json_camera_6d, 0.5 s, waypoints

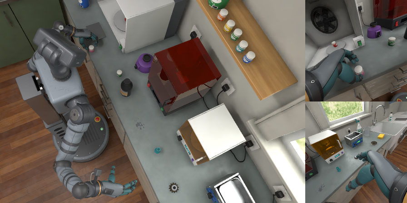R -128 331 1171, 29 -30 91, 83 55 -9, 96, tips 15 -12 123, 21 106 124, 4 106 125, -13 107 122, -28 104 102. L -378 -341 1606, 20 56 80, -90 43 -8, 46, tips 15 -16 125, 24 -77 125, 6 -77 125, -10 -41 66, -21 -40 59. Camera 2347, 13 -34 -93
{"right": {"position": [-0.128, 0.331, 1.171], "rotation": [0.470, -0.782, -0.410, 0.833, 0.546, -0.088], "gripper": 0.096, "thumb": [0.015, -0.012, 0.123], "index": [0.021, 0.106, 0.124], "middle": [0.004, 0.106, 0.125], "ring": [-0.013, 0.107, 0.122], "little": [-0.028, 0.104, 0.102]}, "left": {"position": [-0.378, -0.341, 1.606], "rotation": [0.388, 0.708, -0.591, -0.901, 0.428, -0.078], "gripper": 0.046, "thumb": [0.015, -0.016, 0.125], "index": [0.024, -0.077, 0.125], "middle": [0.006, -0.077, 0.125], "ring": [-0.010, -0.041, 0.066], "little": [-0.021, -0.040, 0.059]}}

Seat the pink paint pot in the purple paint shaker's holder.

{"right": {"position": [-0.128, 0.331, 1.171], "rotation": [0.470, -0.782, -0.408, 0.833, 0.547, -0.088], "gripper": 0.096, "thumb": [0.015, -0.012, 0.123], "index": [0.021, 0.106, 0.124], "middle": [0.004, 0.106, 0.125], "ring": [-0.013, 0.107, 0.122], "little": [-0.028, 0.104, 0.102]}, "left": {"position": [-0.379, -0.334, 1.623], "rotation": [0.388, 0.708, -0.590, -0.900, 0.429, -0.077], "gripper": 0.041, "thumb": [0.015, -0.018, 0.124], "index": [0.023, -0.076, 0.125], "middle": [0.006, -0.076, 0.126], "ring": [-0.010, -0.040, 0.066], "little": [-0.021, -0.039, 0.059]}}
